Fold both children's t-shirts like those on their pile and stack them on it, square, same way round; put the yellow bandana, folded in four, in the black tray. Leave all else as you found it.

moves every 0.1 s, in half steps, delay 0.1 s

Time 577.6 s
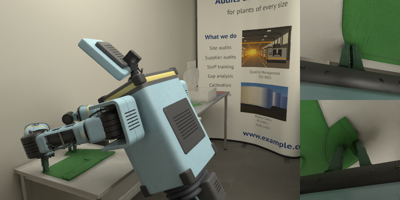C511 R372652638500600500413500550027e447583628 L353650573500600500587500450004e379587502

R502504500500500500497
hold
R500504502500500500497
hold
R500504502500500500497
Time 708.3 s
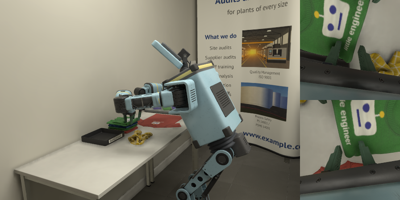C511 R466634745482598490414489550040e543576788 L453633722500598520586510450040e454578635

R500484500 L500486500
R500476500 L500478500
R500470502 L500474502
R500468502 L500472502
R500472502 L500474500
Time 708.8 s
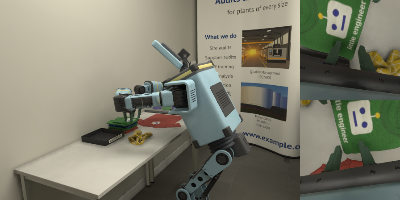C511 R466627745482598490414489550040e544573788 L453627723500598520586510450040e454575635

R500476500e500480500 L500478500
R500480500 L500482500
R500488500 L500488502
hold
hold
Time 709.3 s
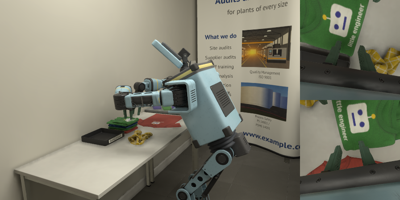C511 R466623745482598490414489550040e544570788 L453623723500598520586510450040e454573635

hold
R493500505500500500493 L492500503500502500493
R485500508 L485500508
R476500514500502500493 L478502514500500500493
R468500517 L470502517
R465502520500500500493 L467502520500500502493
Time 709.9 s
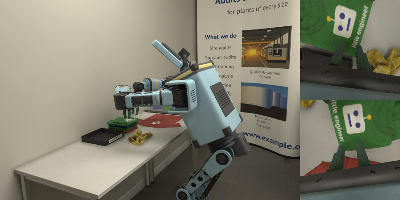C511 R462623748482598490414489551026e541570786 L449623725500598520586510450026e455573638

R463502520500500502500 L465502522
R465502520502502502493 L467502520502502502493
R467502520 L469502519
R470502517500500502496 L472504517500500500496
R474504516500500502500 L474504516500500500500
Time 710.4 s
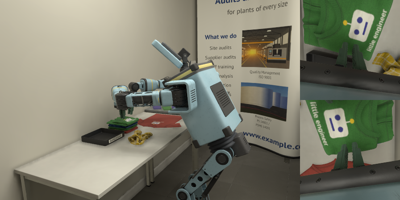C511 R453624753482598491415489551006e536571781 L440624730499598521585512449007e457574645

R478506514500502502497 L478504514500500502497
R482508511 L480506511
R483518509502500502500 L482514511502502502500
R485528508 L484524511
R487534506500500502500 L487532508500500502500
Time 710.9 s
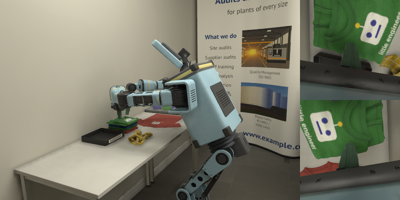C511 R448627756480598492415487551000e534573778 L434626733498598521585513448000e459575649

R491534506500500502500e495512495 L491532506e505508505
R494530503e497508496 L494526503
R496520501 L496518501502500502500
L498510500
hold
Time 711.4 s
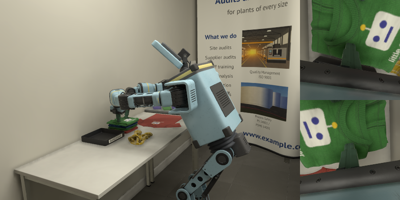C511 R446634757480598492415487551000e533575777 L432633734497597522585514448000e459577650

hold
hold
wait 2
R498502502 L496502503
R496502503500500502500 L494502503
R492502503 L493502505500500502500
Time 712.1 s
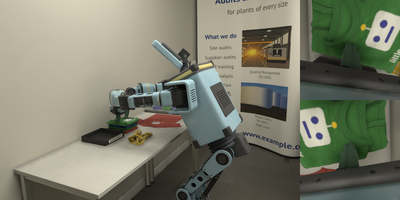C511 R446634757479597492415486551000e533575777 L432633735497597522585514449000e459577650

R491500506502500502500 L491502506
R489500506502500502500 L489502506500500502500
R489500506 L489502506502500502500
R489502506500500502500 L489502506503500504500
R489502506503500504500 L489502506
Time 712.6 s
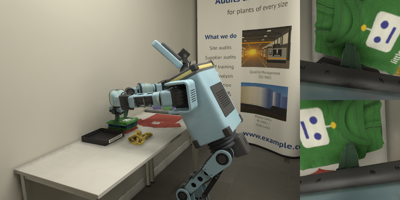C511 R443634759478597493415484551000e531576775 L430633736495597523584516449000e460577652

R489502508 L489502506500500502500
R489500508 L489502508500500502500
R491500506500500502500 L491502508
R491502506501500504500 L491502506502500502500
R493502505 L491502506
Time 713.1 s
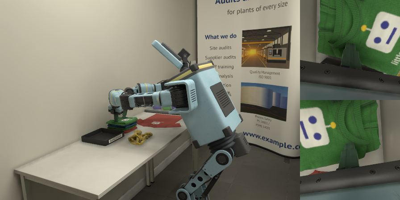C511 R441634760475597494416482551000e531576774 L427633738494597524584518449000e461577654

R494500503 L492504503500500502500
R496500501 L496502503500500502500
hold
L500502500
hold
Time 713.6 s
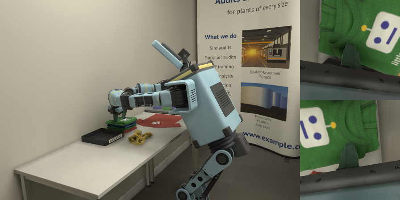C511 R440634761475597494416481551000e530576773 L426633738493597524584519449000e461577655

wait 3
R498500500 L498500500
hold
R496498501 L496500503
R496498503 L496500503
R495498505502500502500 L495498505500498502500
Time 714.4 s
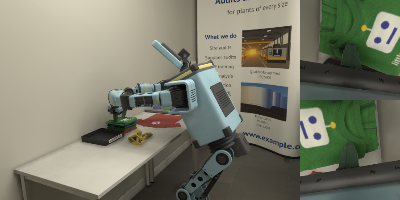C511 R440634761475597494416481551000e530576773 L426633738493597524584519449000e462577655

R491500506503498504500 L493500505503498504500
R487500506503498506500 L491500506503498504500
R485500508503498506500 L489502506503498506500
R485500508503496504500 L487500508503498506500
R485502508503496504500 L487502508503496506500
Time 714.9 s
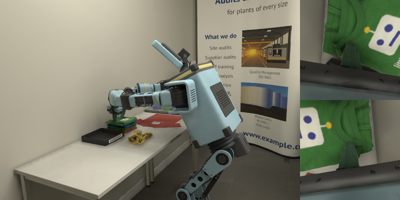C511 R436634763472596496416477549000e529576771 L423632740489596526584523451000e462577656

R485502508503498506500 L487502508503496506500
R487500508503498506500 L489502506503498504500
R493496505503498504500 L492498503503498504500
R496494501 L496494503
R498486500500500502500 L498486500
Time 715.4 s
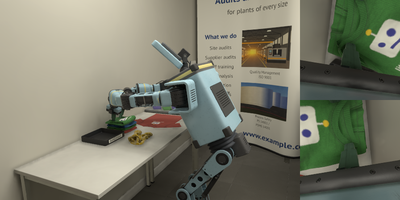C511 R434633764468595498416473546000e528576770 L421632741485595528584527454000e462577656

R498478500 L498480500
R500470502500500500500 L498474500
R500470500 L500472500
R504470501499500496500 L501472496498500498500
R508472501497500494500 L503472493497500494500
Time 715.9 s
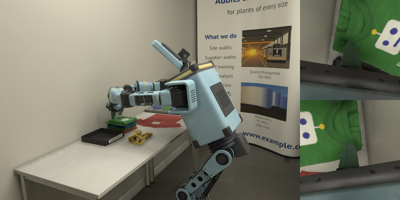C511 R434626764469595497416474546000e528572771 L421625741485595528584527454000e462574656

R514470502497502494500 L504472487497502494500
R521470503497502494500e508478515 L507472483497502494500e492478487
R527468504497502494500e514476522 L508468476497502494500
R531468503497500494500 L512466472497502494500
R537470504497500492500 L513468466495500493500
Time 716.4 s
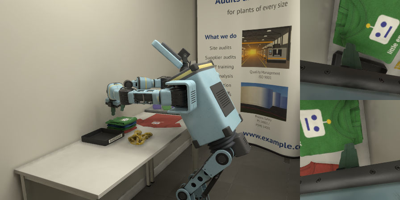C511 R440618765474596495415479548000e531567775 L423617736491596525585521452000e459569652

R539468504495502495500 L513466466497500494500
R539470504495502495500 L513468466497502494500
R537472504497500494500 L511472466497502494500
R531476503 L512476472
R527480504499500496500 L510480476497500496500
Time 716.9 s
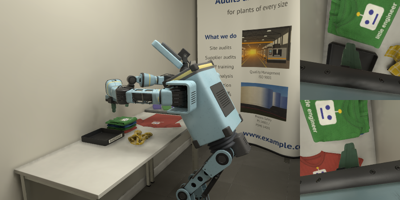C511 R449610766477597493414484549000e538564783 L426609727495597523585516451000e456566643

R523486502497502496500 L507482481
R516490501 L504486485
R508494501 L503494491
hold
hold
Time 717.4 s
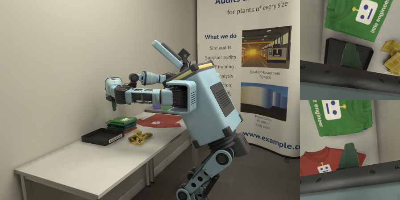C511 R453607767479597492415486550000e540563785 L428606724496597522586515450000e455565640

hold
hold
B499497500
B498493500
B498488500
B498484500
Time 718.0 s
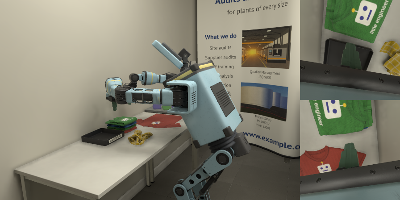C511 R455607768479597492415486550000e542563787 L430606725496597522586514450000e457565642

B497481500
B496478500
B495475500
B495472500
B494470500
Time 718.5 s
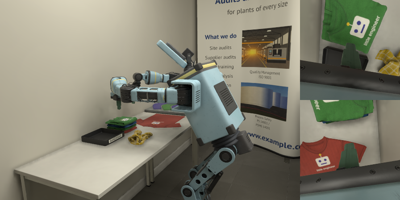C511 R463607778479597492415486550000e550563797 L438606735496597522586514450000e465565652

B494467500
B494465500
B493464500
B493463499
B493462499
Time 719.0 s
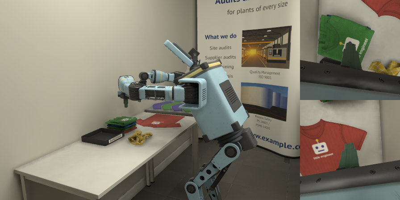C511 R476607793479597492415486550000e563563811 L450606750496597522586514450000e477565666

B493461500
B493461500
B493461500
B493462500
B493463500
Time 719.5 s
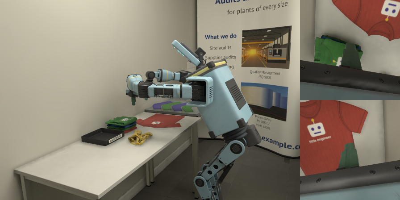C511 R489607809479597492415486550000e576563828 L464606766496597522586514450000e491565683

B493465500
B494467500
B494469500
B495471500
B495474500
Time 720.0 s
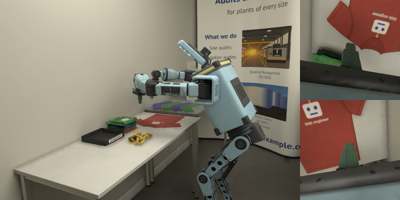C511 R501607823479597492415486550000e588563841 L476606780496597522586514450000e503565696

B496477500
B497481500
B497485500
B498488500
B498492500
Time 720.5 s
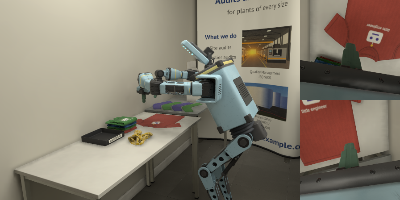C511 R508607830479597492415486550000e595563849 L482606787496597522586514450000e509565704

B499496500
hold
hold
hold
hold
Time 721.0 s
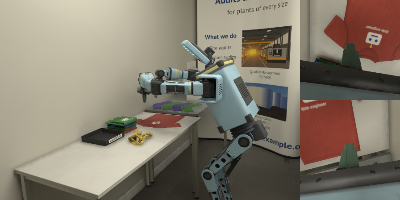C511 R508607831479597492415486550000e595563849 L483606788496597522586514450000e510565704

hold
R505506505500500498540 L499506492498500500540
R510512511501500496540 L495512483496500499540
R517522517503500493540 L492522473494500499539
R522528521505500491530 L489528467492500499500
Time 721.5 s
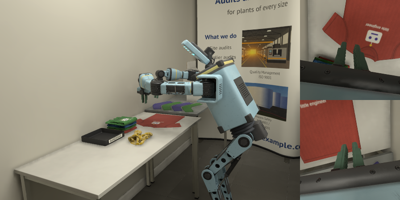C511 R510610833482598493414488550026e596564850 L482609785497598519586513450032e509566703

R526536524504500489500 L488534461489500498500
R526538524504500489500 L488538461488500498500
R524542524504500489500 L490542463488498498500
R520544521504500489500 L493544469488498498500
R517544517504502487500 L492544473488500498500
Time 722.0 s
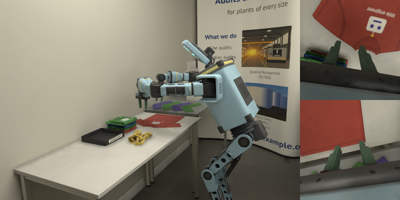C511 R517620839491600497414494550042e598568852 L479619775499600509586506450042e508570699

R514544514504502487500 L493546479488500498500
R510544513504500489500 L495546485489500498500
R506546511503500493500e493512493 L498548490492500499500e502514512
R506548509501500496500 L499550496
R505548507 L500550498498500500500
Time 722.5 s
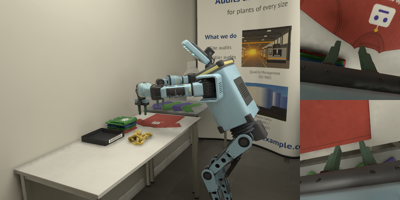C511 R519633843500600500414500550042e596572850 L478632771500600500586500450042e509575701

R503548504 L498548498
R500542502 L500544498
R500532502 L500534500
R500522502 L500526500
R500512500 L500512500
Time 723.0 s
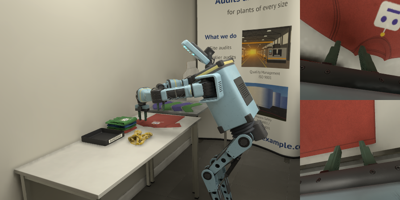C511 R520643843500600500414500550042e596578850 L478643771500600500586500450042e510580702

hold
hold
hold
R500506502 L500506500
R501514504 L500512502
R501520504 L498518502
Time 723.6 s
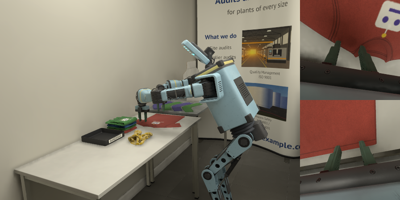C511 R520645844500600500414500550042e596579849 L478644771500600500586500450042e510581702

R499524504 L498520502
R499526504 L500522500
R501524504 L500520500
R501520504 L498518500
R501516504 L498514502
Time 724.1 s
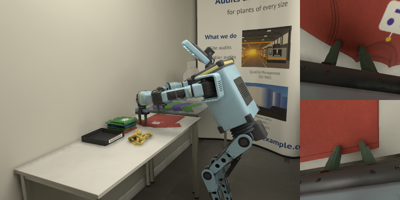C511 R520651845500600500414500550042e596582848 L477650771500600500586500450042e511584703

R500510502 L498508502
L500504500
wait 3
R500506502
hold
hold
R500504500500500500497 L500504500500500500497
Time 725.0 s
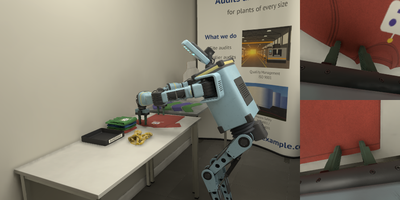C511 R520652845500600500414500550042e596583848 L477650772500600500586500450042e511584704

hold
R500504502500500500497 L500504500500500498497
hold
R498506502500500500497 L500504500498500500497
hold
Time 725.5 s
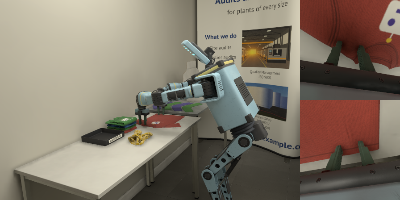C511 R520652845500600500414500550034e596583848 L477650772500600500586500449034e511584704

R500504500500500500497 L500504500500500500497
hold
R500504500502500500497 L500504498500500498497
hold
R500504500500500500497 L500504500498500500497
